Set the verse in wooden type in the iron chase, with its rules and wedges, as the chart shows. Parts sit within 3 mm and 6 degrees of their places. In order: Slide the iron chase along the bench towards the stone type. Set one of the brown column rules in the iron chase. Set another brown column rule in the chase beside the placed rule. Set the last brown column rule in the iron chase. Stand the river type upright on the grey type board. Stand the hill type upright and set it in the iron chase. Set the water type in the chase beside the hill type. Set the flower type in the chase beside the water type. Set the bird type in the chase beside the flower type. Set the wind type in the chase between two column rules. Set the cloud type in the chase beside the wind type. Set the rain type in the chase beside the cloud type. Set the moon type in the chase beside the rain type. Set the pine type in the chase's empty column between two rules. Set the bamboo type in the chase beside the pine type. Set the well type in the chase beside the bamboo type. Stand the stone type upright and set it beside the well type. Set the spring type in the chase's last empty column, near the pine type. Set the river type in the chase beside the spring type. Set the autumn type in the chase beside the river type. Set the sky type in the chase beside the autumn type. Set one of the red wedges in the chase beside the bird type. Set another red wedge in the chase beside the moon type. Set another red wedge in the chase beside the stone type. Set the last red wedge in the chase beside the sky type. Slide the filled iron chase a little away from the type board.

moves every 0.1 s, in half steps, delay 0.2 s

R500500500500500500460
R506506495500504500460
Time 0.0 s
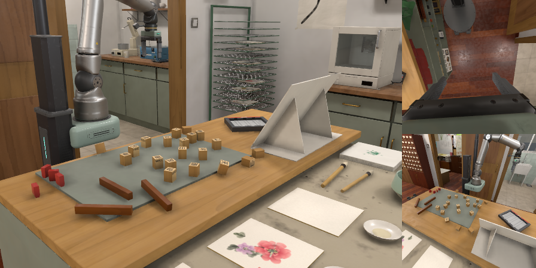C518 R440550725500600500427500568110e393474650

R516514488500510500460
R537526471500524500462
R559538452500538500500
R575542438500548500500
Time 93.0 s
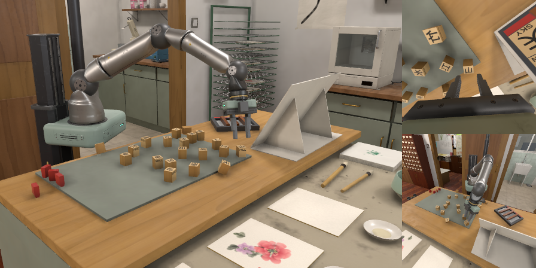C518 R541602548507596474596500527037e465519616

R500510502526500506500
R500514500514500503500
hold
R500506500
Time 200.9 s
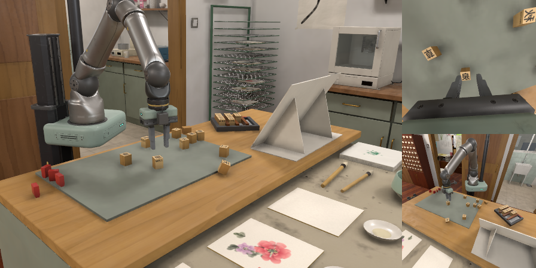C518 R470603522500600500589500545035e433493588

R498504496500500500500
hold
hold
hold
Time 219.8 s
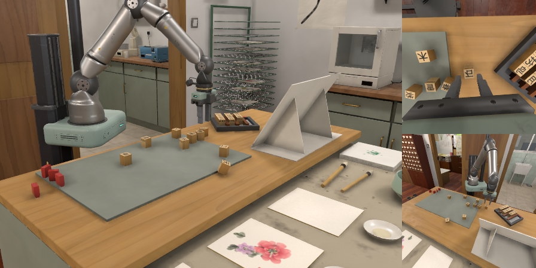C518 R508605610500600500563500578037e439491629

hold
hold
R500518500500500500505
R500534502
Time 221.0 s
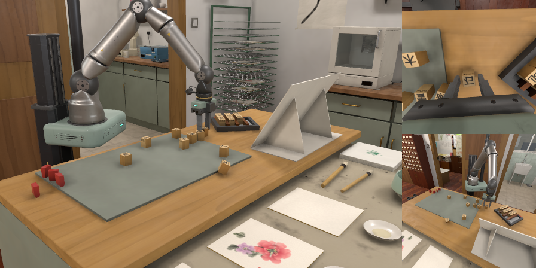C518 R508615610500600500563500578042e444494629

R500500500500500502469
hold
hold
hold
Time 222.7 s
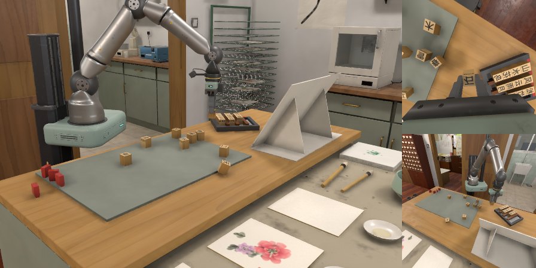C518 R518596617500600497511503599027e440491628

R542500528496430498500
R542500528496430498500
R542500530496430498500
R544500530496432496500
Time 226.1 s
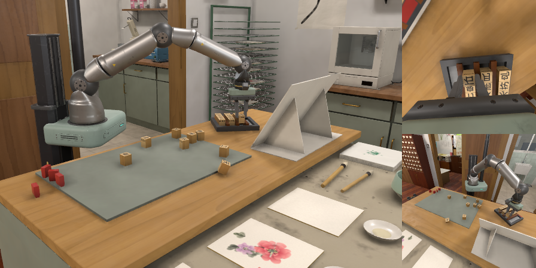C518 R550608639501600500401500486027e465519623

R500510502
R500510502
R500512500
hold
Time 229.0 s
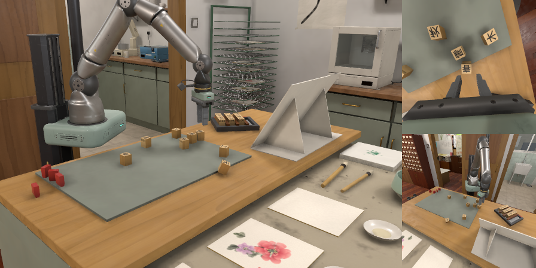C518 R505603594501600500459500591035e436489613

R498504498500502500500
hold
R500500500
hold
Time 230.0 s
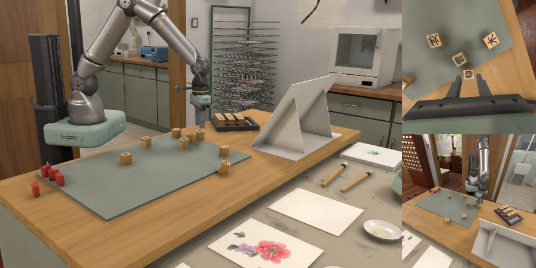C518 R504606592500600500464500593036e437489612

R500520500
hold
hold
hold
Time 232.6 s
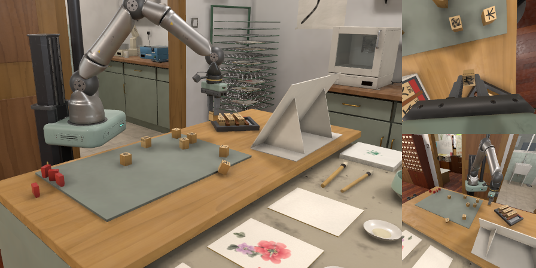C518 R520596612499600500432500573027e440491618

R568500592500450500500
R570500590500450500500
R570500590500450498500
R569500590500450498500
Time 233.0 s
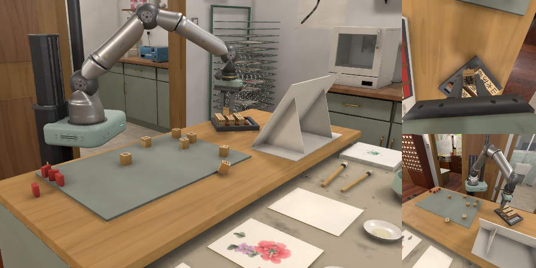C518 R535596632499600500409499541027e451501623

R569502588500452500500
R565502584502454500500
R552502569502462498500
R540504548500474498500
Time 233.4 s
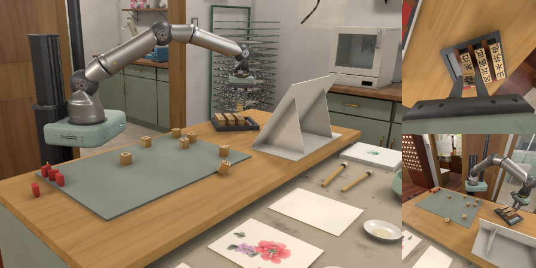C518 R551597651499600500400499504027e464517630

R522520526500486498500
R509536511500494498500
R502534502
R502528500
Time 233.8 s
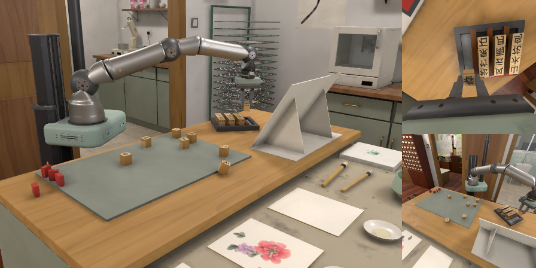C518 R558600660500600500401500487027e471534637

R500516500
R500504500
R500500500
hold
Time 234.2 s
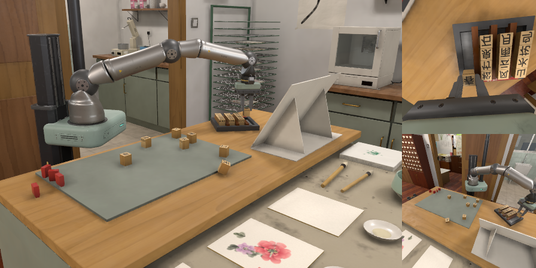C518 R558605661500600500401500486027e471535637

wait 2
R500502500
R500506502
R500510502
R496510502
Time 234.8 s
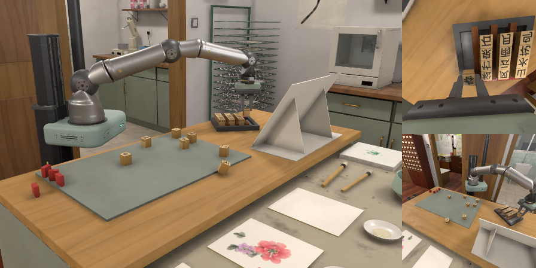C518 R558605661500600500401500486027e471535637

R496508502
R498508504
R500512504
R500512502
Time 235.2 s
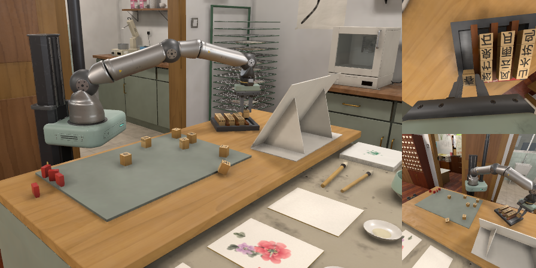C518 R558607661500600500401500486027e471535637

R500510500
R500510502
R500510502
R500508500
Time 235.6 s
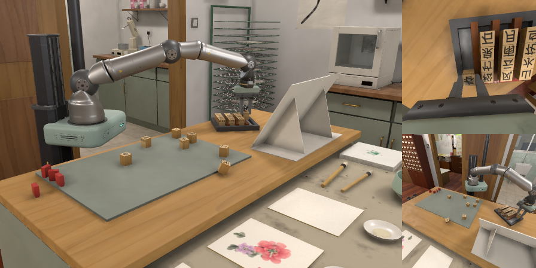C518 R558610662500600500401500486027e472536638

R500504500
hold
hold
R500500500500500500510
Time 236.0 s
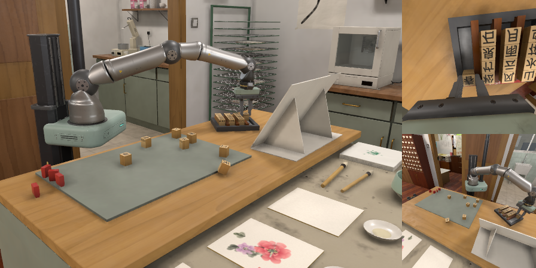C518 R558611662500600500401500486027e472536638

R500500500500500500508
hold
hold
hold
hold
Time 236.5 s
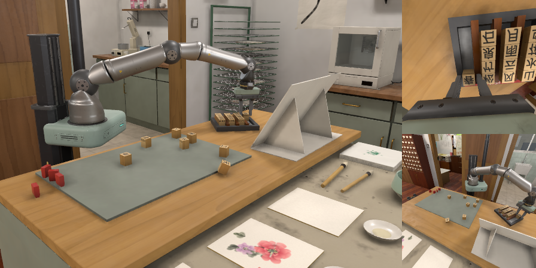C518 R558611662500600500401500486035e472536638

R500482500
R500464498
R495458486500508500500
R491462465500518500500
R483478436500532500500
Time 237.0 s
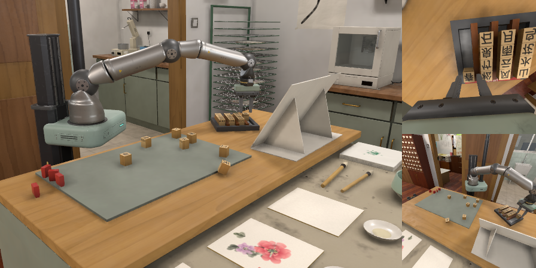C518 R558606661500600500401500487035e471535638

R477494414500546500500
R473500395500554500500
R469498389500558502500
R470498385500560502500
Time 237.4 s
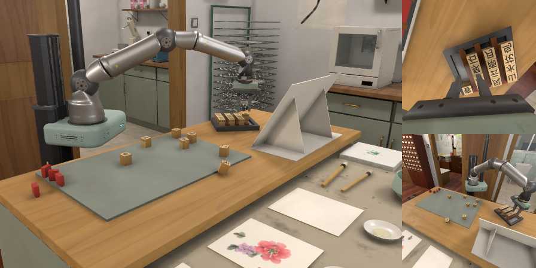C518 R553603646501600500401501516035e467524631

R470500385500560500500
R470500387500560500500
R470500387500560500500e481474468
R470500387500560500500
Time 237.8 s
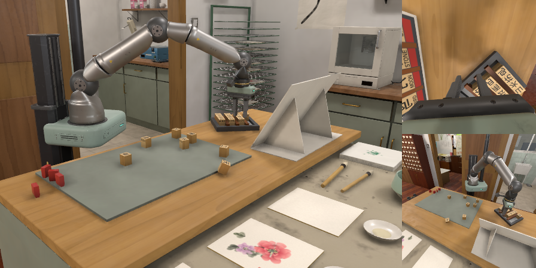C518 R546602620500600500419500559035e462513620

R470500387500558500500
R472500385500558500500
R470500387500560500500
R470500387500560500500
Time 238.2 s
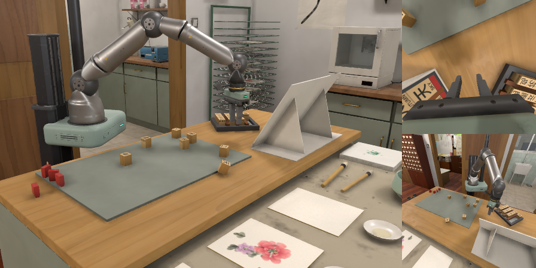C518 R539602595500600500454500589035e457508612

R470500387500558502500
R470500385500560502500
R469500389500558500500
R474500401500550500500
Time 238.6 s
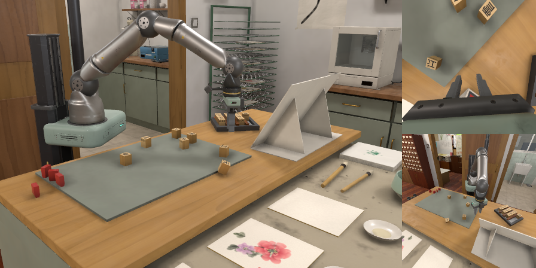C518 R532602569500600500499500600035e455508604

R481502420500542500500
R486508449498528500500
R492512475498514500500
R497510492
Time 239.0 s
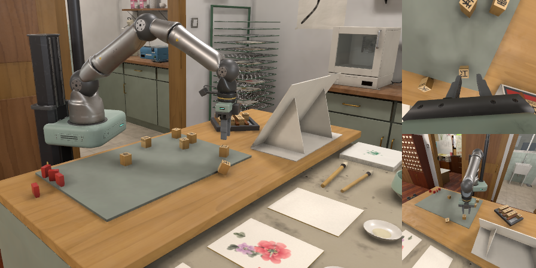C518 R526603549500600500535500594035e455510595

hold
R500502498500500500500
hold
hold
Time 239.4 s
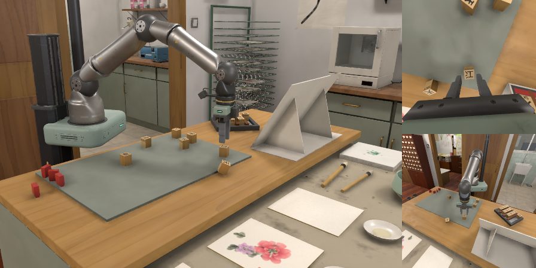C518 R525604547500600500538500592035e455512594

hold
R500514500500500500507
R500530500
R502538500
R500534500
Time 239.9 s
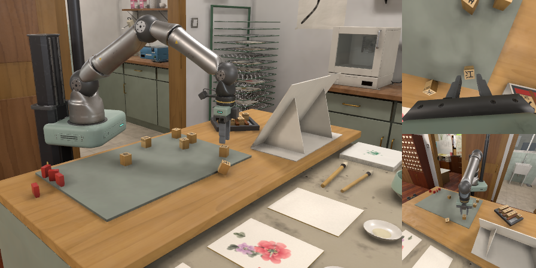C518 R525606547500600500539500592041e456512594

R500520500
hold
hold
R500500500500500500460
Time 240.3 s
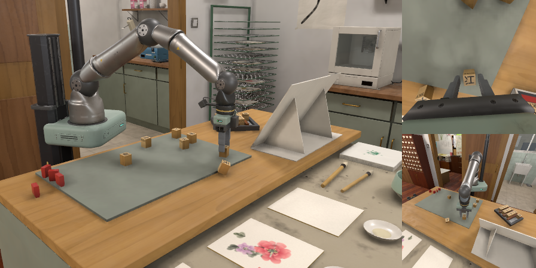C518 R525612547500600500539500592042e457515593

R500500500500500500460
R500500500500500500472
hold
hold
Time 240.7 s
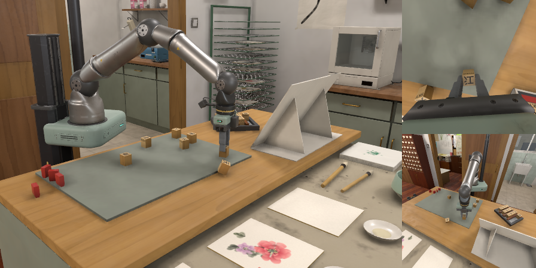C518 R525613547500600500539500592027e457515593

hold
R500480500
R500458502
R500436504500498500500
R503428508500494500500
R510446529500482500500
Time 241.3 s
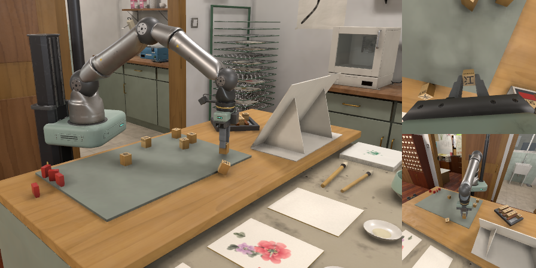C518 R525608547500600500539500592027e456513593

R515474554500470500500
R525492584500454500500e503488538
R531498605500442500500
R536500616500436500500
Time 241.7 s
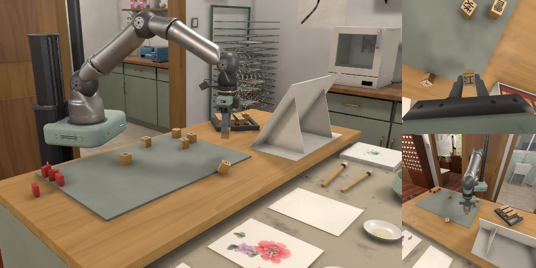C518 R528597554500600500526500597027e453508597

R536500616500434500500
R534500615500434500500
R534500617500434500500
R534500615500436500500
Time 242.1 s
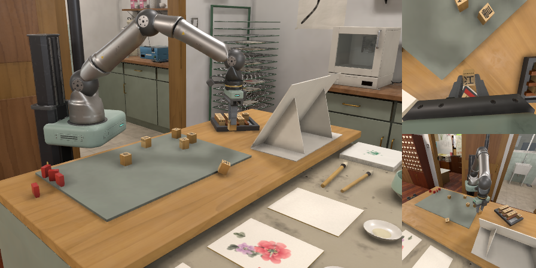C518 R535596578500600500478500598027e455507606

R536500618500436500500
R536500618500434500500
R534500617500434500500
R534500615500436500500
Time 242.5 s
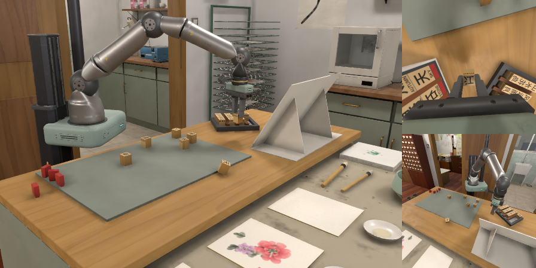C518 R544596604500600500433500574027e458509614

R536500616500436500500
R536502616500434500500
R533502611500436500500
R528500595502448500500
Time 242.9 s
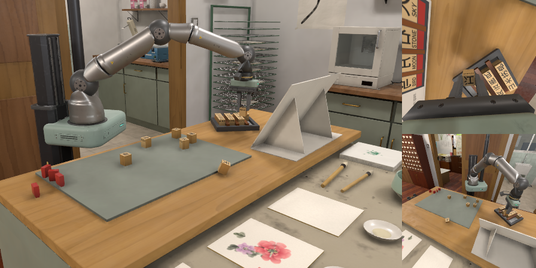C518 R552596630500600499405500532027e464517623

R522504572502460498500
R514520543500476498500
R506536519500490500500
R502538504
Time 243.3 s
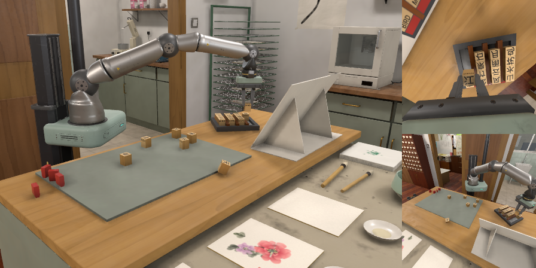C518 R559597653500600500401500489027e471532634

R500528500
R500516500
R500508500
hold
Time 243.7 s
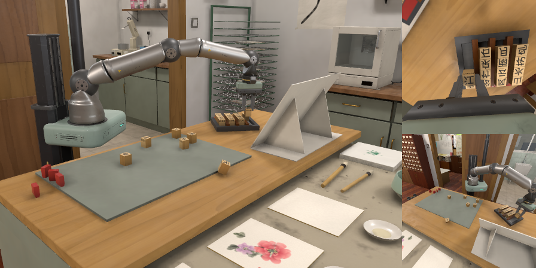C518 R559604654500600500401500486027e472534634

hold
hold
R500504500
R500508502
R500510502498498500500
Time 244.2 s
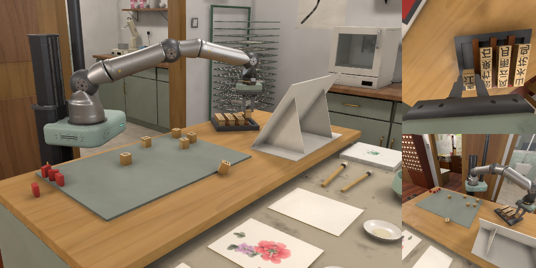C518 R559605654500600500401500487027e472535634

R498510502
R496510502500500500500
R496508502
R498508504
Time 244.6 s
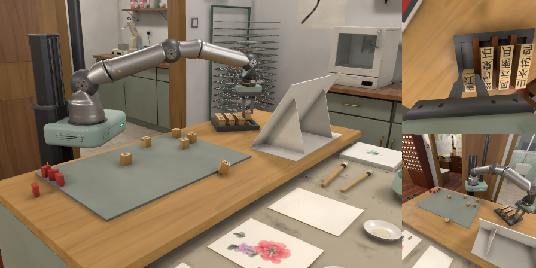C518 R559607654500600499401500486027e472535634

R500510504
R500512502
R500512500
R500510500
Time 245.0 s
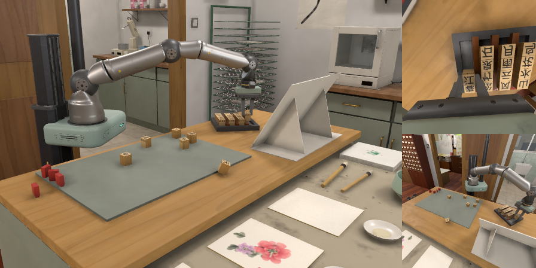C518 R559609655500600499401500486027e472535634

R500508500
hold
hold
hold
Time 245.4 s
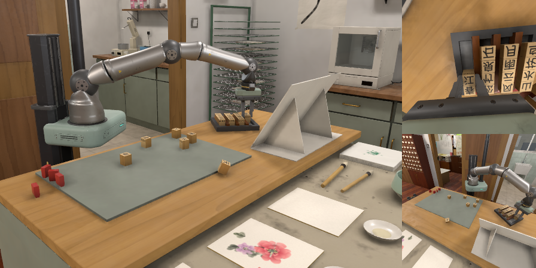C518 R559612655500600499401500486027e472536634

R500500500500500500510
R500500500500500500508
hold
hold
hold
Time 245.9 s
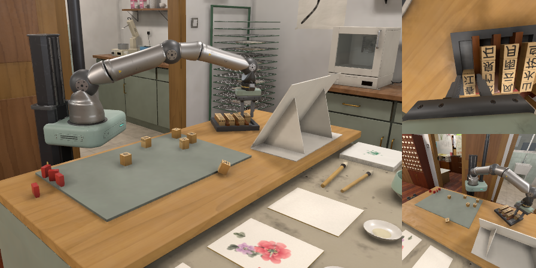C518 R559612655500600499401500486035e472536634

hold
R500482500
R500466500
R493458491500504500500
R482462476500510500500
R464476453500518500500
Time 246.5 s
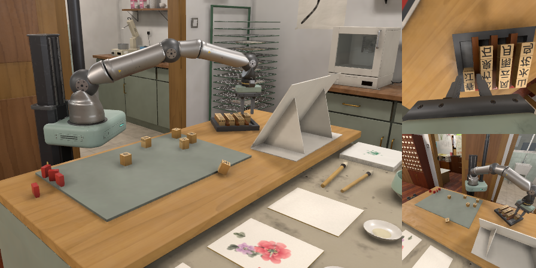C518 R558607655500600499401500486035e472534634

R450492433500524500500
R439498418500530500500
R433500414500534500500e451422464
R431500412500534500500e451432468
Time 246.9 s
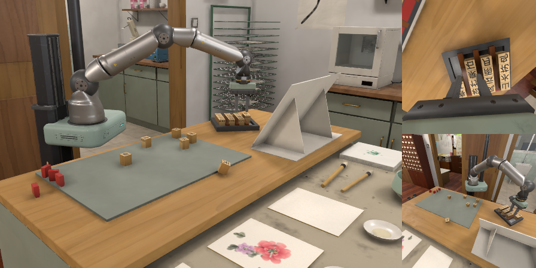C518 R549602643500600499400500502035e465520628

R431500410500534502500e453442466
R432500408500534502500e455450466
R431500412502534500500e454454470
R431500412500534500500e456460472
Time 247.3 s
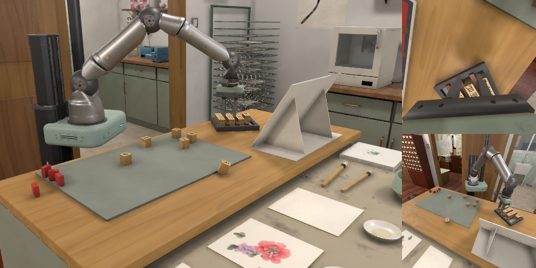C518 R534602623500600499404500528035e454504620

R431500412500534502500
R431500410500534502500
R431500410500534500500
R431500410500534500500
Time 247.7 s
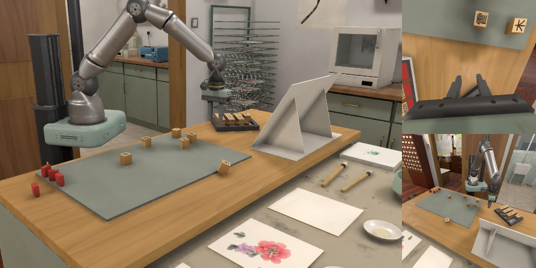C518 R518602604500600500415500553035e444495614

R431500410500534502500
R433500412500534502500
R435500414500532500500
R442500425500528500500
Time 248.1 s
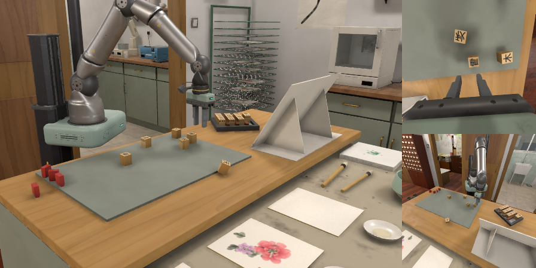C518 R502602584500600500432500573035e435489607

R453500438500524500500
R471508461500514500500
R486512481500506502500
R495510494
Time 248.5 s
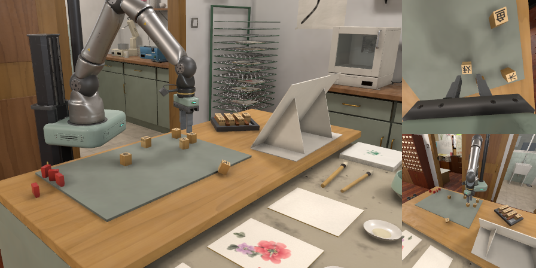C518 R490603568501600500448500586035e429486603

R498504498498502500500
hold
hold
hold
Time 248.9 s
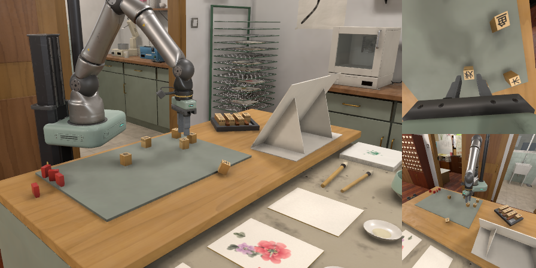C518 R489604567500600500450500587035e429487602

R502516500500500500507
R502532500
R502538500
R502532500
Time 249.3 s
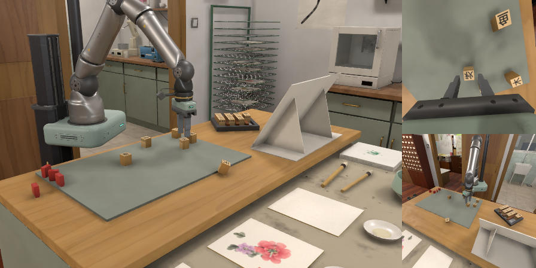C518 R489607567500600500450500587042e430487601

R500520500
hold
hold
hold
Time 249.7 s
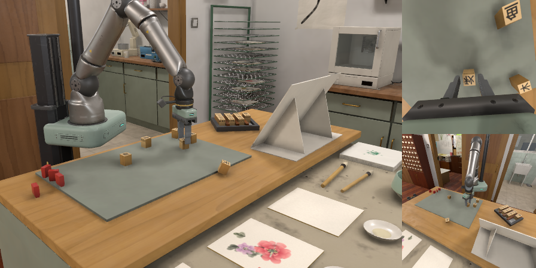C518 R489613567500600500450500587042e434490600

R500500500500500500460
R500500500500500500460
R500500500500500500473
hold
